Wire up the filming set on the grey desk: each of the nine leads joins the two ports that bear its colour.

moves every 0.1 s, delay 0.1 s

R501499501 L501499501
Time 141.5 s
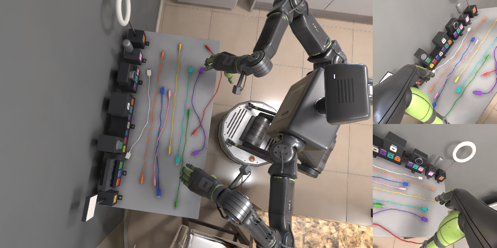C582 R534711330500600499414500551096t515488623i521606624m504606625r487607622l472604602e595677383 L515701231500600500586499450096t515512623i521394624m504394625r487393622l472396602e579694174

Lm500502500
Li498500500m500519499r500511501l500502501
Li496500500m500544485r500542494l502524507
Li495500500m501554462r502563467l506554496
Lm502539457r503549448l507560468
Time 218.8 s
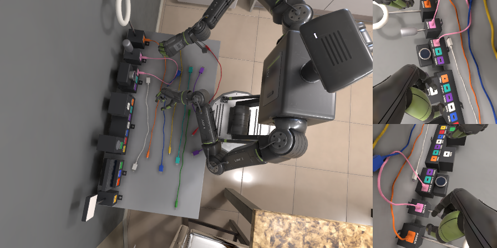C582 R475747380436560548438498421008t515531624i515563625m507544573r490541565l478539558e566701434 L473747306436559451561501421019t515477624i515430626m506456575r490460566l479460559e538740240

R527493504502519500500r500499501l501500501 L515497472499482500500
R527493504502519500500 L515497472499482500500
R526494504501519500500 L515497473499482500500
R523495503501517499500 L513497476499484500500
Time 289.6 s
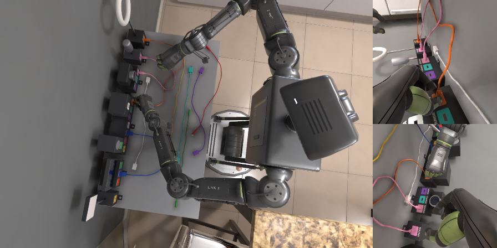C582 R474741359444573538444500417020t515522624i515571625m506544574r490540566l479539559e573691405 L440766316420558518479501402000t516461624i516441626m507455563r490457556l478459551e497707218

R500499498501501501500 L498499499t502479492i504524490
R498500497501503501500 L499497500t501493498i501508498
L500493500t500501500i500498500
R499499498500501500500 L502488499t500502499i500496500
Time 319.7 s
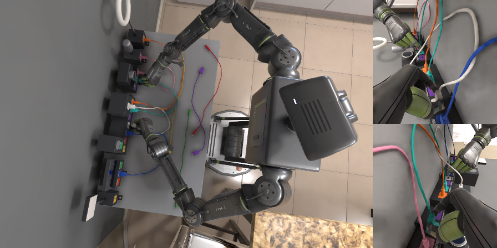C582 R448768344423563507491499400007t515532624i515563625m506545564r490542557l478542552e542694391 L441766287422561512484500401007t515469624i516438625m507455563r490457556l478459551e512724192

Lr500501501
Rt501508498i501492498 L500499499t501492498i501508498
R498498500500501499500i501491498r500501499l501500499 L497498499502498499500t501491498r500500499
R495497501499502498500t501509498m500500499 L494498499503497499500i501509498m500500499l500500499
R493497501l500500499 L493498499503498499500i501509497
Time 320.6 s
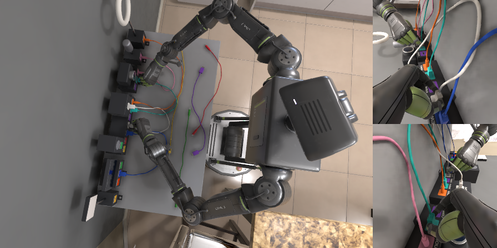C582 R445768345424565507489498401006t516532624i515563625m506545563r490543556l478542551e539693389 L437766287422562512487502401007t515469624i516439625m507455563r490457556l478459551e510723194

Rt500512496i502487496 Lt500487496i501511496
R498499500t500514495i502486495 Lt500485496i502513496
Rt500515495i502484494 Lt500483495i502516495
R498499501t500519493i503480492 L498499499t501479492i504520492
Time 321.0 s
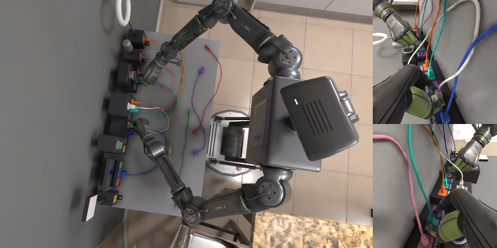C582 R445768345424565508490500401006t516533624i515562625m506545563r490543556l478542551e539692389 L437766287422562512486502401006t516468624i515439625m507455563r490457556l478459551e510723194

R496499502501499502500t501522491i504478491 L495499499500502502500t501477491i504523490
R493499503502499503500t501524490i504476490 L492500498499503504500t501479492i504522491
R490499504503499503500t501525490 L489499497498502504500
R487498505504499502500t501525490i505474489 L486499497497501502500t500478492i504522491
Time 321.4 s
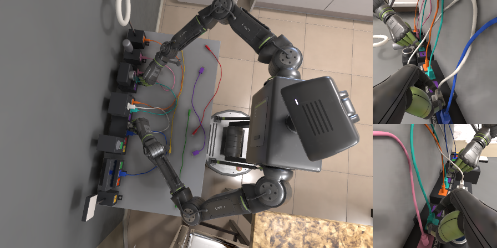C582 R444768345423563508491501400005t516534623i515562625m506545563r490543556l478542551e538693388 L437766287421560514483500401005t517468624i517439625m507455563r490457556l478459551e509721194

R485498506504499501500 L484499497497501502500
R484498507503500501500 L483499497498501502500t500477491
R485500506t501524491i505475490
R486500505500502501500 L487501498501498500500t500476491i503524490
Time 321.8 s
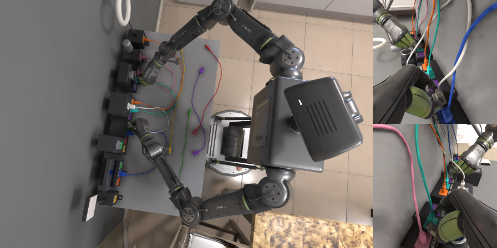C582 R443767346422562508494505400004t517534623i515562625m506545563r490543556l478542551e536692387 L435765287420559514480497402005t518467624i517438625m507455563r490457556l478459551e506718195

R493500502497504501500 L495501499503497499500
R500501499495504500500t500522491i505476490 L501500500504497499500t500475490i504526489
R501500499 L501500500503498500500t501476491i504525490
Rt501522492i501477491 Li504524491
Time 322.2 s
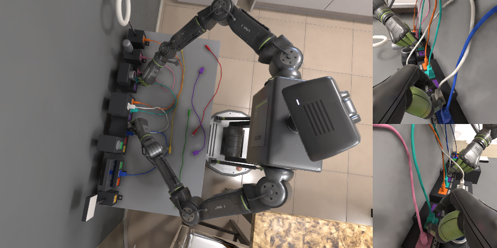C582 R442767345422563507490500400005t519533624i524562625m506545563r490543556l478542551e538694388 L435766287421560514483501401005t516467624i516439625m507456563r490457556l478459551e509721194

R503503499500500500500t499531486i494471486 Lt502477491i503522491
Rt500540479i496465479 L500501499500499500500t501478492
Rt503538481i501465481 Lt499480493i497520492
Rt505532485i504470485 Lt503481494i503518494
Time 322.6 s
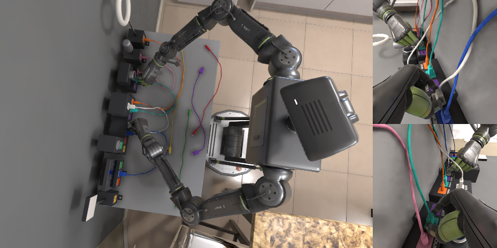C582 R443768345423563507490499401005t516533624i517561625m506545563r490543556l478542551e539695389 L435766287421560514484502401005t516468624i515439625m507456563r490457556l478459551e509722194

R499498500t504523491i503478491 Lt502486496i502513496
R499497500t502508498i501492498 L499498500t501495499i501505499
R500496500t500499500i500501500 L500497500t500501500i500499500
R502493500t499497500i500503500 L501493500t500503500i500497500
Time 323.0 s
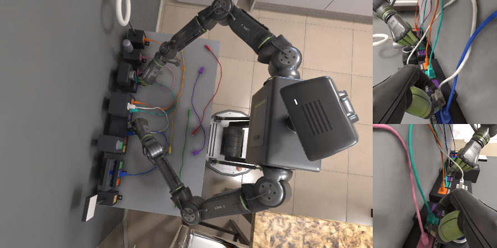C582 R443768345423563507490499400006t517532624i517562625m506545563r490543556l478542551e539694389 L435766287421560514484502401007t516469624i516438625m507456563r490457556l478459551e509722194

R504488499 L504488499i499497500
R509479499 L509478499
R515472500500502500500t500498500m500500502r500499501l500499501 L515473498500498500500t500501500i500499500m500500502r500501502l500501501
R520472506500507500500t500498500i499501500m500499506r500500503 L519475495500493500500t499501500i500499500m500500504l500501503
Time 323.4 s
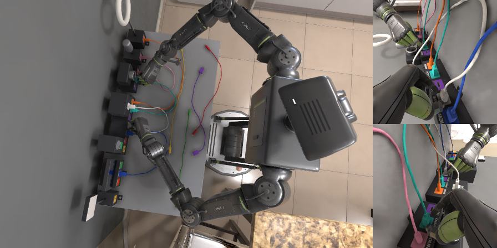C582 R445762345422563508490499401010t516530624i517565625m506545563r490543556l478542551e542688392 L437759287421559514485502401011t516472624i515435625m507455563r490457556l478459551e511722191

R524476513500512501500m500500506r500498506l501498505 L521481493500488500500i500499500m500501504r500502506
R525484519500515501500i499501500m500500504r500499503l501499503 L520487492500484500500t499501500i500499500m499501507r500500504l501501505
R524489521500517501500t499499501m500500502r500497504l501499505 L519491491500482500500m499500505r500501503
R524492522500518501500m500500502r500499505l501500504 L518494491500481500500m499499504r500500502l500500503
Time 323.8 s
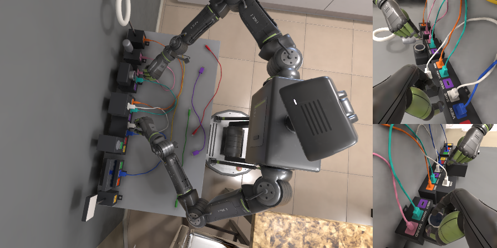C582 R455753352425562522471499404012t516528624i516566625m506544569r490541561l478540555e555686400 L446752283420559498504503400012t515472624i515434625m506457570r490459562l479460556e518731192

R523493522500518501500i499500500m500500502 L517495491500481500500m500500502r500500502l500500502
R523494522500519501500m500500502r500500502l500500502 L517496490500481500500m500500502r500500502l500500502
R523495522500519501500m500500502 L517497490499482500500m500500502r500500502e510513515
R523497522500518501500m500500502 L517497490499482501500m500500502e509512516
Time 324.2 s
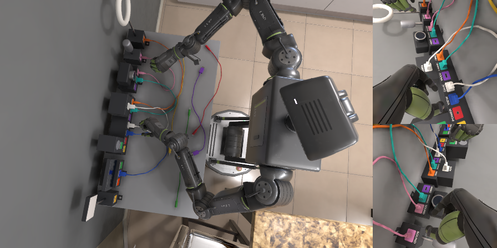C582 R465750363433561542446498416013t515527625i515566625m506544571r490540566l479539559e567689404 L453750278423560476532504405013t515473624i515433625m506457572r490459564l478460559e524739198

R523500522500518501500m500500502 L517498491500481501500r500501501
R523503522500518501500m500500502 L516500491500481500500
R523504522501518501500 L516500490500482500500
R522507522501518501500 L516501490499482501500
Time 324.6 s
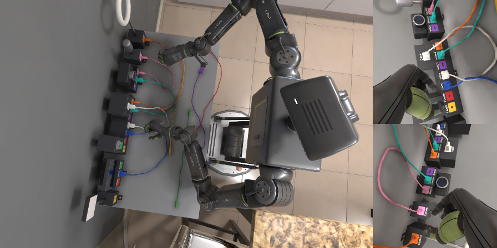C582 R476751374445560558425497433013t515527625i515566625m506544574r490540566l478539559e574690405 L460750273433560457557505418013t515473624i515433625m506457574r490460566l478460559e529744205

R522509522501519501500 L516502490499481501500
R523510523501519500500 L516504490500481500500
R523511523500518500500 L516505490500482500500
R522513523500518501500 L516506489499482501500
